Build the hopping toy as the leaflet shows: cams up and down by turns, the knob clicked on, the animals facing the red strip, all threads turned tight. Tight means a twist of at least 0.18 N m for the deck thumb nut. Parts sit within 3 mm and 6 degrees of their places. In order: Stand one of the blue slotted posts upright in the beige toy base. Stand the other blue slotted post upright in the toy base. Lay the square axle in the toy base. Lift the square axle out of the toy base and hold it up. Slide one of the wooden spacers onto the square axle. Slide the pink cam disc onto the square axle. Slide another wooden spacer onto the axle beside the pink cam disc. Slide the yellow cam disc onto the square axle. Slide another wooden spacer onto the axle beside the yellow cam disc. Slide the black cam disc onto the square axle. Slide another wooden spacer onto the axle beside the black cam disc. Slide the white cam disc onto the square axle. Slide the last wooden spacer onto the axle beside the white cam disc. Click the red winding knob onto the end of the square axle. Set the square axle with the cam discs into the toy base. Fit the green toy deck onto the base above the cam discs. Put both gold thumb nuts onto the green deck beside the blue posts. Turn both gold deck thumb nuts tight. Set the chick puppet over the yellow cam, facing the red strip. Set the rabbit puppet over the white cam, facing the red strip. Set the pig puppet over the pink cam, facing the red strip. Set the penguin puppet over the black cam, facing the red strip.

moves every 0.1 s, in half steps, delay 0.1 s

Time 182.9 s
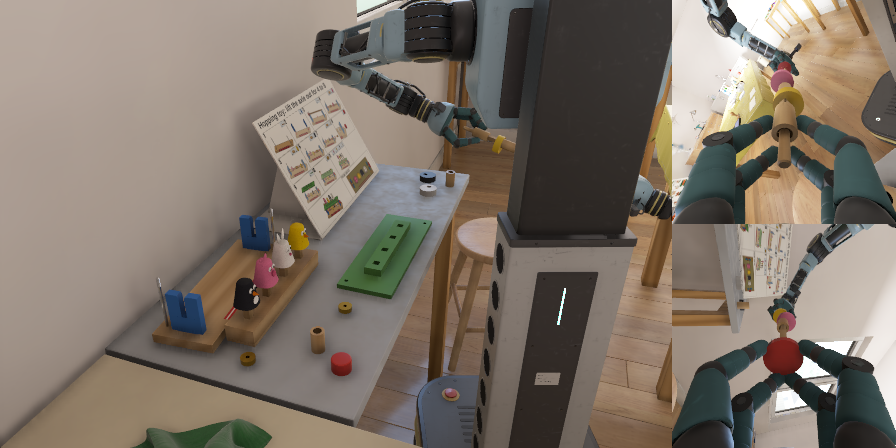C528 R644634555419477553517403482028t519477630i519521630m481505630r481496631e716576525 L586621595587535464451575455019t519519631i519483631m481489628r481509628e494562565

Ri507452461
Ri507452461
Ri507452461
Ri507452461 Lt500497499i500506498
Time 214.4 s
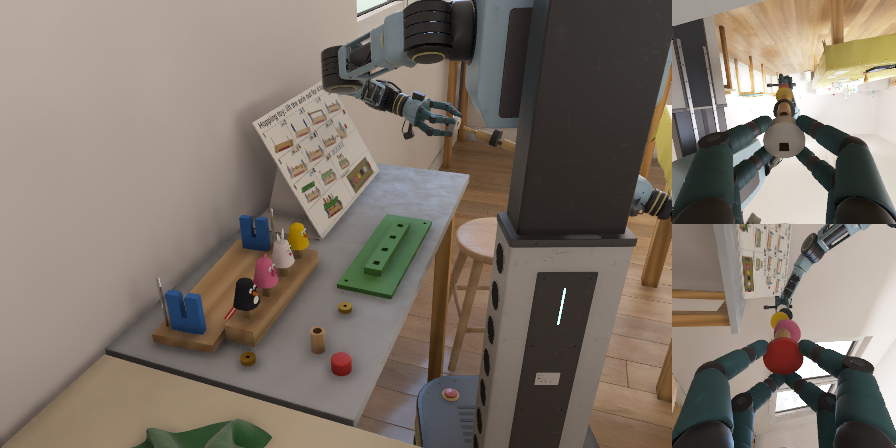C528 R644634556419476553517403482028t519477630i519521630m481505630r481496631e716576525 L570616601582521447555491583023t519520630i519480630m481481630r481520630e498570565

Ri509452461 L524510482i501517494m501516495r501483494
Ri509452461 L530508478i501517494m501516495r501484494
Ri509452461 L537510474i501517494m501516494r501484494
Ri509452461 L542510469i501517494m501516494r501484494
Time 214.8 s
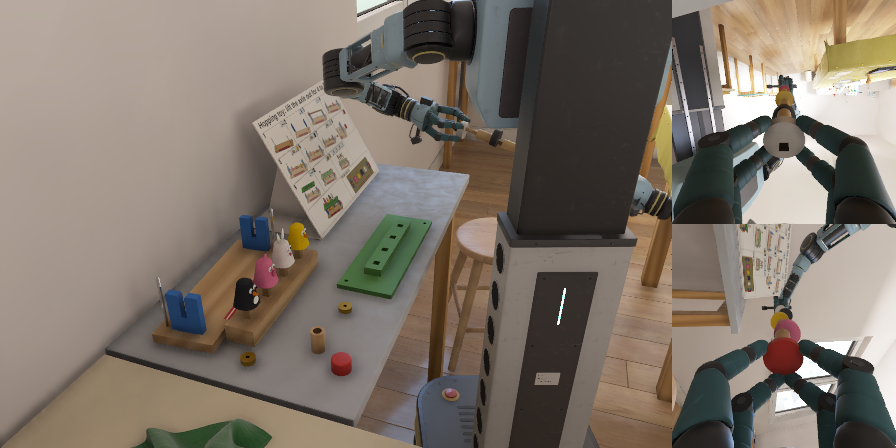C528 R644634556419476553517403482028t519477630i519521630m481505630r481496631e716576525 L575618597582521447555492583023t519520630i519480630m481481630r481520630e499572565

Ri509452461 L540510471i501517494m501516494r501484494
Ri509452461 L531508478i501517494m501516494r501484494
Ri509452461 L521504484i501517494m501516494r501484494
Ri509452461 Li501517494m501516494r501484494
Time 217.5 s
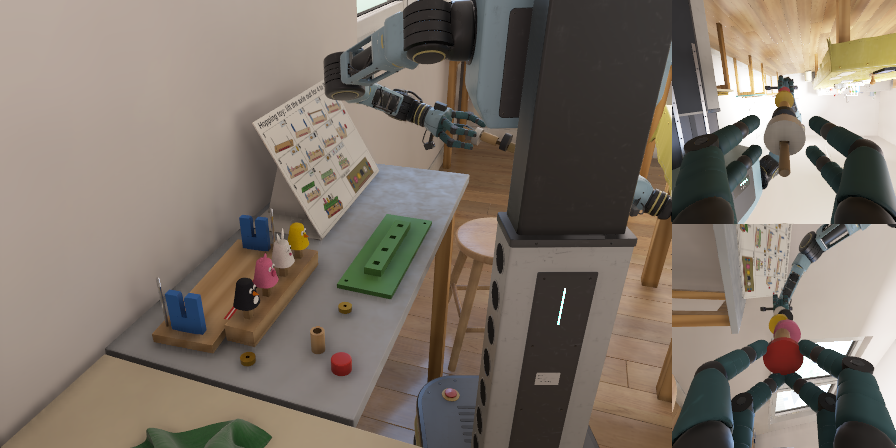C528 R644634556419476553517403483028t519477630i519521630m481505630r481496631e716576525 L583620593582521447555492583049t518533631i519467631m481467631r481533630e500574564

Ri509452461 L492496502
R499498494500502500500i509452461 L480494511
R499500486502506500500i509452461 L460488522
R500496475502510500500i509452461 L446486532504500499500
R504486466502518501500i509452461 L437482538515502500500
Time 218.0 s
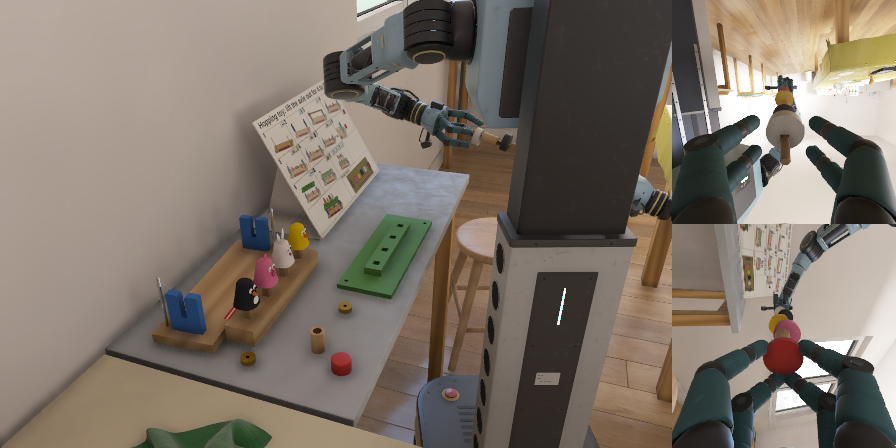C528 R644634555419477554516403482028t519477630i519521630m481505630r481496631e716576524 L580619595582521447555492583049t518533631i519467631m481467631r481533630e499573564

R503472464500524502500i509452461 L443484535532508502500
R494458477500526502500i509452461 L458486523561518505500e476458502
R482450492500528502500i509452461 L476488510585528510500
R468452506502528501500i509452461 L485484500596536513500
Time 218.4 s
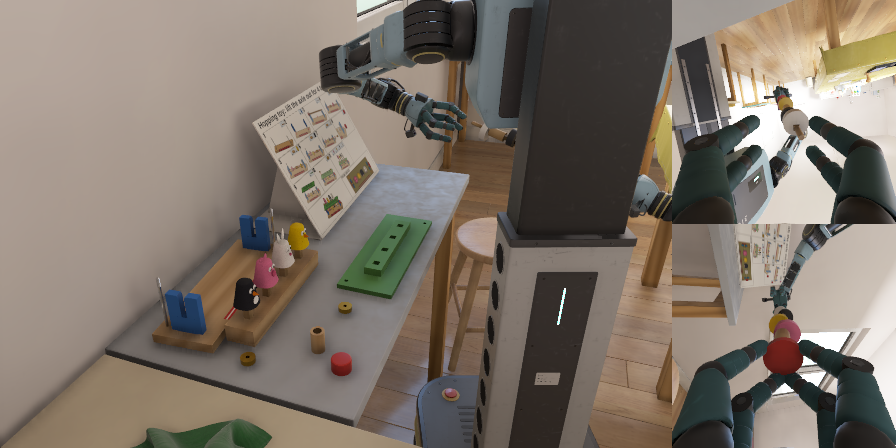C528 R645630550427477564514403480028t519477630i519521630m481505630r481497631e717575520 L570617601580531449559478578049t518533631i519467631m481467631r481533630e497569565

R462460512502526501500i509452461 L492482494598544514500
R466470511500520502500i509452461e493512506 L498478490595554517500
R475480506500512502500i509452461 L501478487590560521500
R486490503i509452461 L507482486583566525500
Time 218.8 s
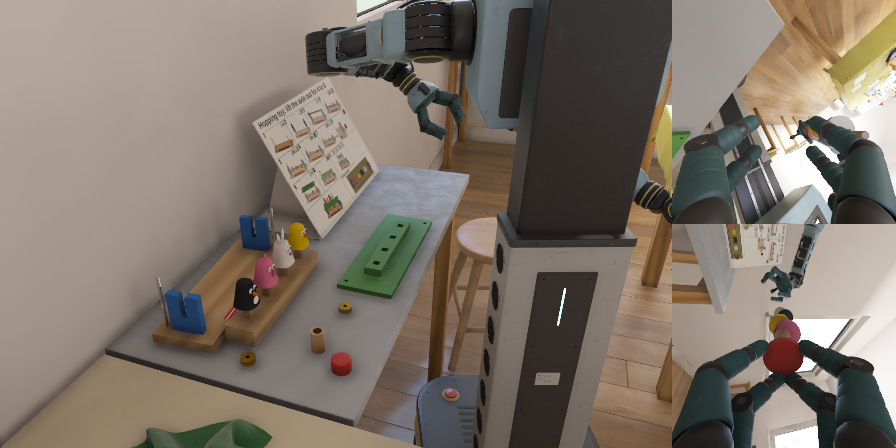C528 R639623552438476575511403478028t519477630i519521630m481505630r481496631e717575519 L568615600563566459577449538050t518533631i519467631m481467631r481533630e490560562

Ri509452461 L511488487577572528500
Ri509452461 L517494487572578533500
Ri509452461 L518500489565580537500e532468537
Ri509452461 L518506491557580539500
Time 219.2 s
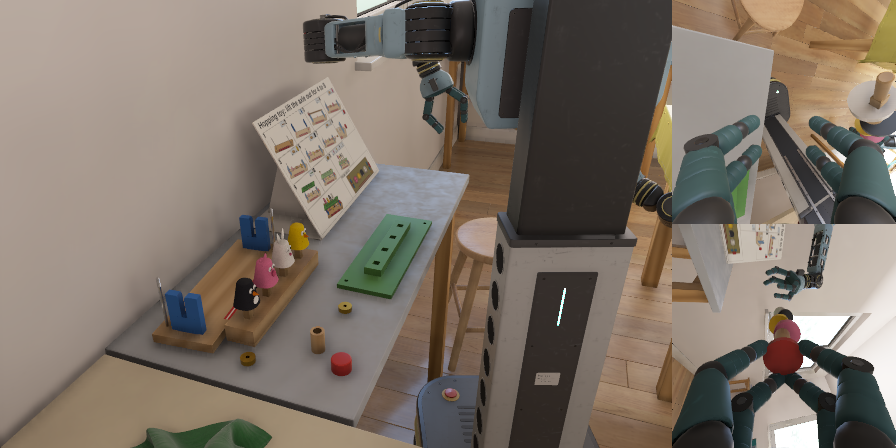C528 R637622553440476576511403478028t519477630i519521630m481505630r481496631e717575520 L569613599535590476589459477050t518533631i519467631m481467631r481533630e490554564

Ri509452461 L515508494547574540500
R500498498i509452461 L513506495533560533500
Ri509452461 L509504496520540524500
Ri509452461 L503502497510520514500
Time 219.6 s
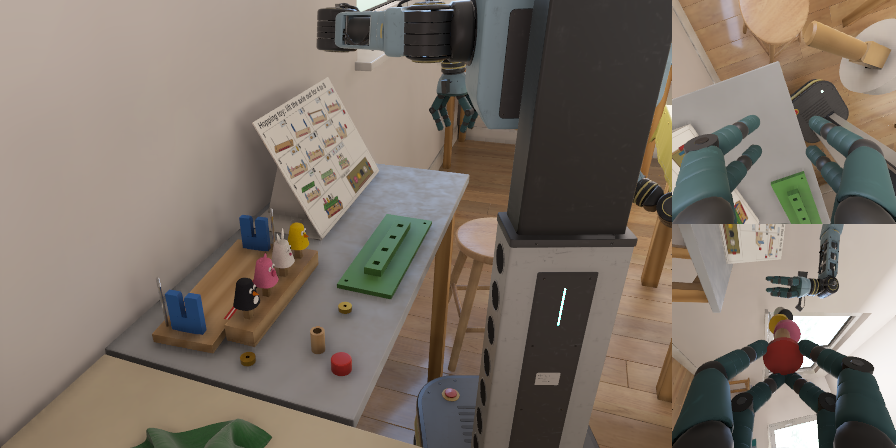C528 R638622553440476576511403478028t519477630i519521630m481505630r481496631e717576520 L571615598506600496573493432050t518533631i519467631m481467631r481533630e497550571

Ri509452461
Ri509452461
Ri509452461
Ri509452461
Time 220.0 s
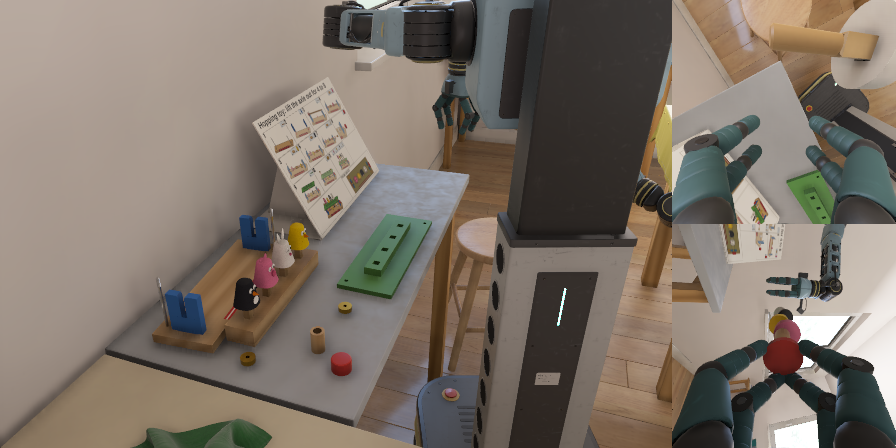C528 R638622553440476576511403478028t519477630i519521630m481505630r481496631e717575520 L571615598500600500567500426050t518533631i519467631m481467631r481533630e500549573

Ri509452461 B500500502
Ri509452461 B499500508
Ri509452461 B497501519
Ri509452461 B494501531
Ri509452461 B493501542
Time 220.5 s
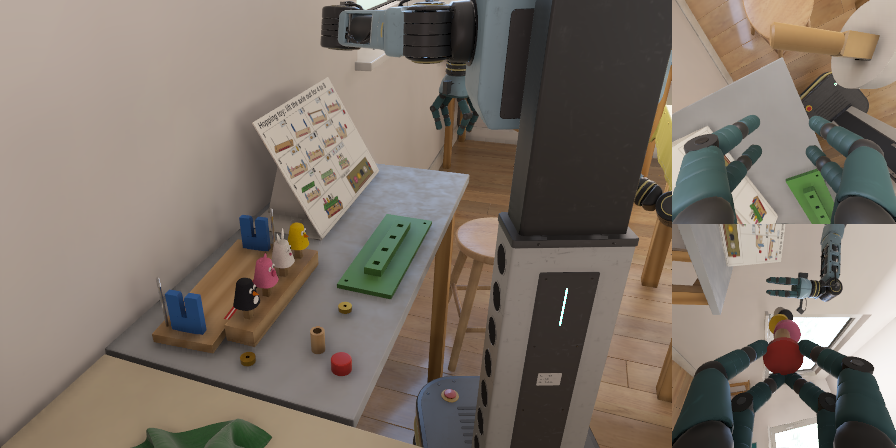C528 R636622553438476574511403478028t519477630i519521630m481505630r481496631e716575522 L569615597500600500569500428050t518533631i519467631m481467631r481533630e498549570

Ri509452461 L497498497 B491501551
Ri509452461 B490501559
Ri509452461 B489502566
Ri509452461 B488502572
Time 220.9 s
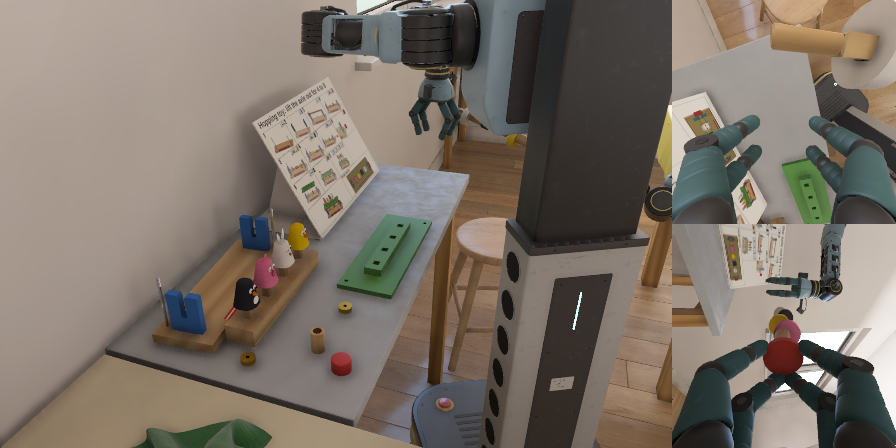C528 R627622554427476564514403480028t519477630i519521630m481505630r481496631e711575536 L554615588500600500579500439050t518533631i519467631m481467631r481533630e488549551

Ri509452461 B487502576
Ri509452461 B487501578
Ri509452461 B487501577
Ri509452461 B487501575
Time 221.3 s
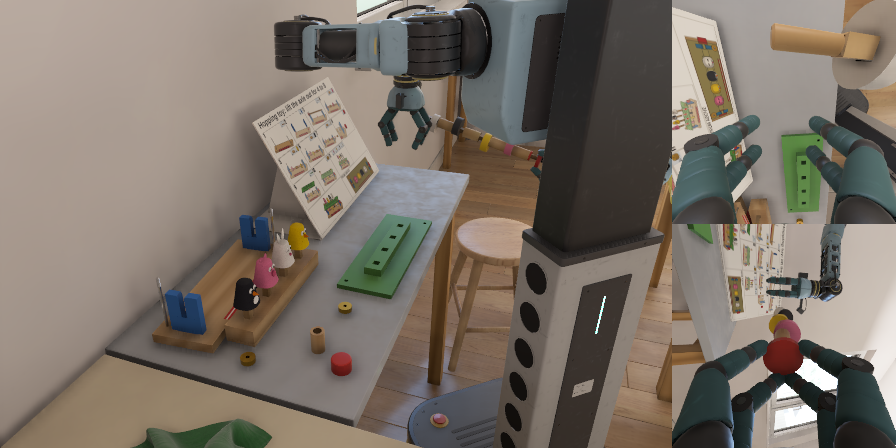C528 R612622554414476546519403484028t519477630i519521630m481505630r481496631e698575555 L533615570500600500591500458050t518533631i519467631m481467631r481533630e478549519

Ri509452461 B488502572
Ri509452461 B489502568
Ri509452461 B490501561
Ri509452461 B491501553
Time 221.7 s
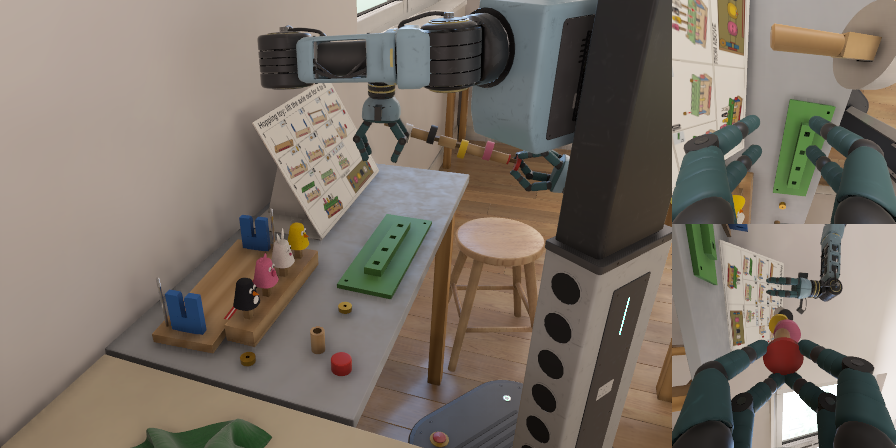C528 R599622551406476526522403489028t519477630i519521630m481505630r481496631e682575571 L518615549500600500598500479050t518533631i519467631m481467631r481533630e475549487

Ri509452461 B493501543
Ri509452461 B495501533
Ri509452461 B497501522
Ri509452461 B498500511
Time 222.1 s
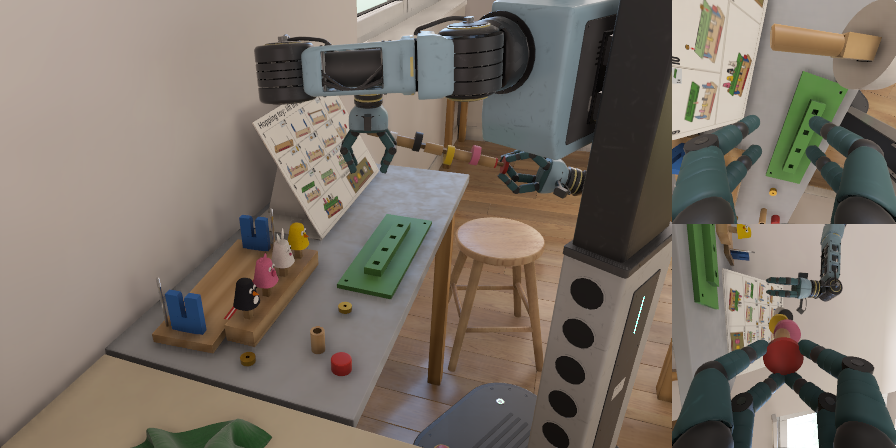C528 R591622547404476513523403492028t519477630i519521630m481505630r481496631e671575579 L512615534500600500600500493050t518533631i519467631m481467631r481533630e477549467

Ri509452461 B500500506
Ri509452461 B501502512
Ri509452461 B502504524
Ri509452461 B503506535
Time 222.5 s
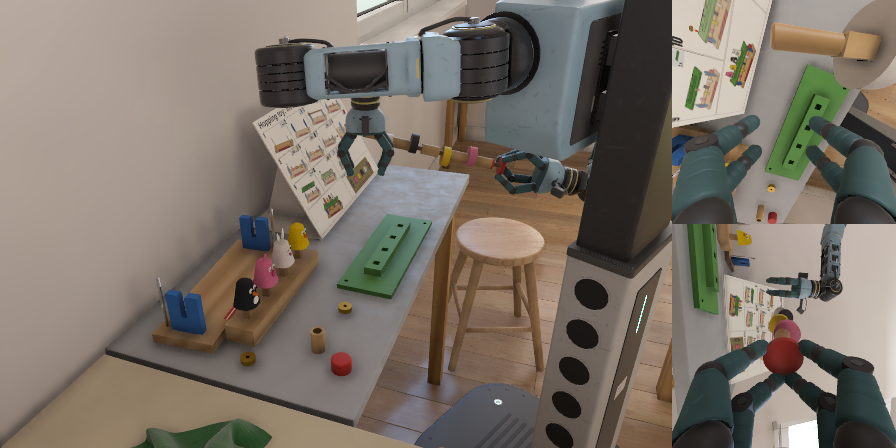C528 R589622547403476510523403492028t519477630i519521630m481505630r481496631e667575581 L510615531500600500600500496050t518533631i519467631m481467631r481533630e478549462

Ri509452461 B504507546
Ri509452461 B504509555
Ri509452461 B505510563
Ri509452461 B505511569
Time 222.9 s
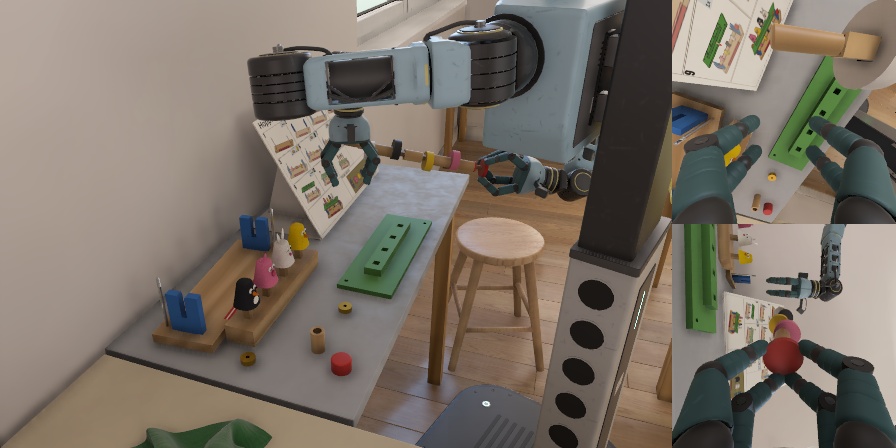C528 R576622543403476497524403496028t519477630i519521630m481505630r481496631e650575588 L500615517500600500600500510050t518533631i519467631m481467631r481533630e478549445

Ri509452461 B506511573
Ri509452461 B506512576
Ri509452461 B506512578
Ri509452461 B506512577
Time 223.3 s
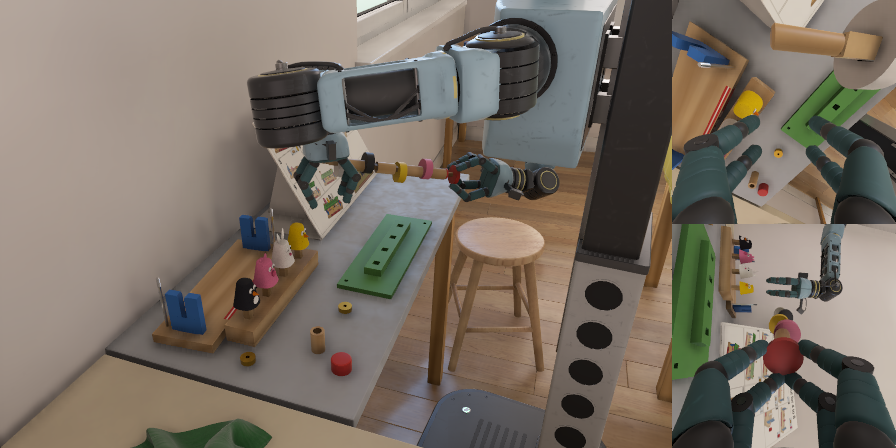C528 R558622535406476475524403501028t519477630i519521630m481505630r481496631e620575594 L489615493500600500595500531050t518533631i519467631m481467631r481533630e483549417

R501498498500502502500i509452461 B506512574
Ri509452461 B505511570
Ri509452461 B505510565
Ri509452461 B504509557
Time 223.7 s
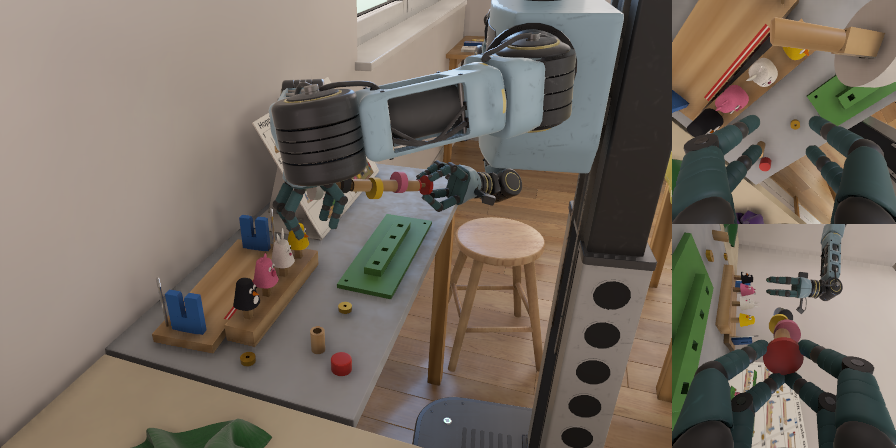C528 R540622522414476455524403506028t519477630i519521630m481505630r481496631e588576594 L483615465500600500585500552050t518533631i519467631m481467631r481533630e495549390

Ri509452461 B504507548
Ri509452461 B503506539
Ri509452461 B502504528
Ri509452461 B501503516
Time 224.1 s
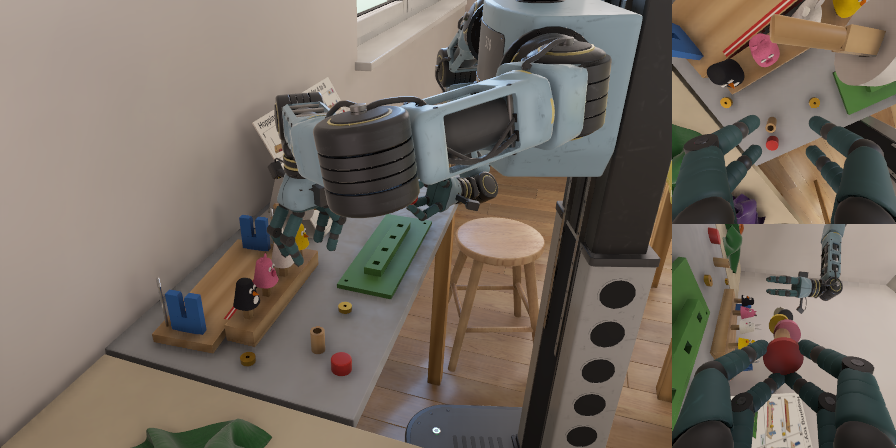C528 R531622511422476443523403510028t519477630i519521630m481505630r481496631e567576589 L483615446500600500576500564050t518533631i519467631m481467631r481533630e506549374

Ri509452461
Ri509452461
Ri509452461
Ri509452461
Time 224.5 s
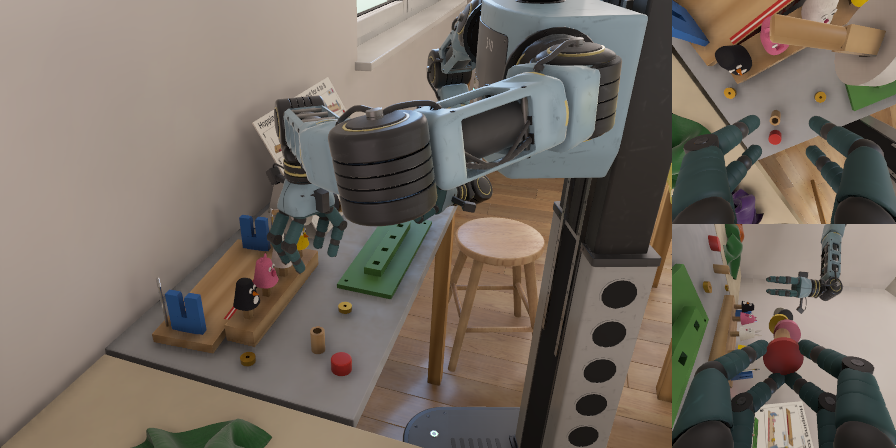C528 R530622509423476441522403510028t519477630i519521630m481505630r481496631e563576588 L484615443500600500575500567050t518533631i519467631m481467631r481533630e508549371

Ri509452461
Ri509452461
Ri509452461
Ri509452461
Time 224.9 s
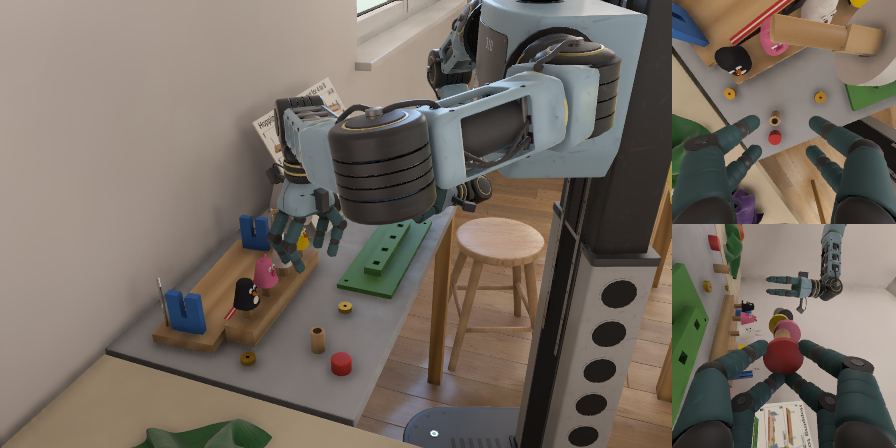C528 R530622509423476441522403510028t519477630i519521630m481505630r481496631e563576588 L484615443500600500575500567050t518533631i519467631m481467631r481533630e508549371

Ri509452461
Ri509452461
Ri509452461
Ri509452461
Ri509452461 Lt500498500i500502500m500502500r500498500
Ri509452461 L505510495500484500500t500496500i500505500m500505500r500496500
Ri509452461 L510526489500460500500t500495500
Ri509452461 L516548482500426500500t500495500i500505500m500505500r500496500
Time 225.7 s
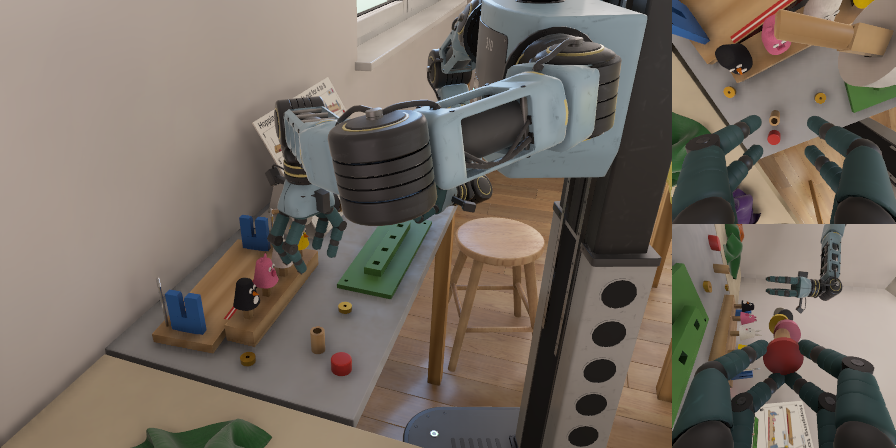C528 R530622509423476441522403510028t519477630i519521630m481505630r481496631e563576588 L484616443500600500571500570045t518531631i519470631m481470631r481531630e508549371

Ri509452461 L520566474500394500500t500499500i500501500m500501500r500499500
Ri509452461 L525580469500374500500t500497500i500506499m500506499r500494500
Ri509452461 L527584468500366500500t500500501i500501500m500501500r500500501
Ri509452461 L524576471500378500500t500495499i500508498m500508498r500493499
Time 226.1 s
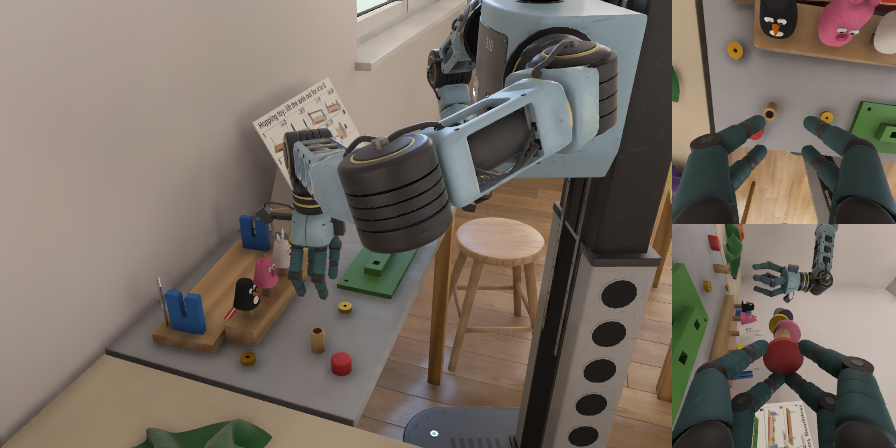C528 R530622509423476441522403510028t519477630i519521630m481505630r481496631e563576588 L487628438501600500516500599036t518527631i519474631m481474631r481527631e511555368

Ri509452461 L519562479500402502500t500499500i500501500m500501500r500498500
Ri509452461 L513538484499436502500i500499501m500499501r500499500
Ri509452461 L508518492r500502501
Ri509452461 L503504497500488500500
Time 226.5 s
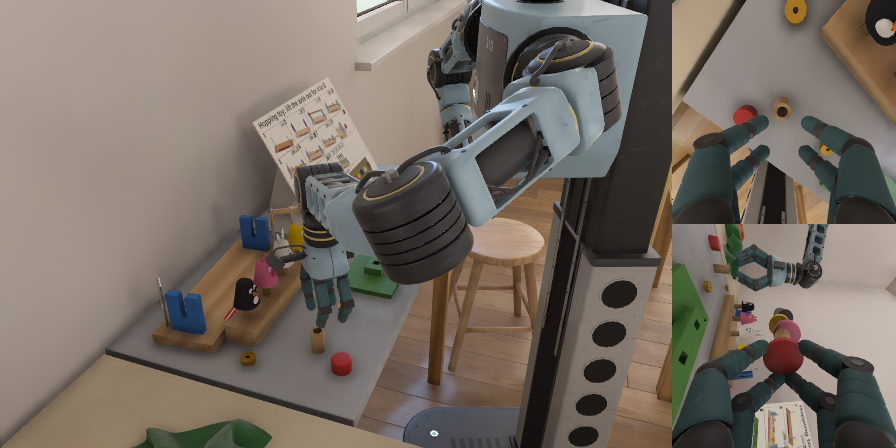C528 R530622509423476441522403510028t519477630i519521630m481505630r481496631e563576588 L490638435500600500461500592033t518526631i519476631m481476631r481525631e515561366

Ri509452461
Ri509452461 L502500500500500500500i500499500
Ri509452461
Ri509452461
Ri509452461
Ri509452461
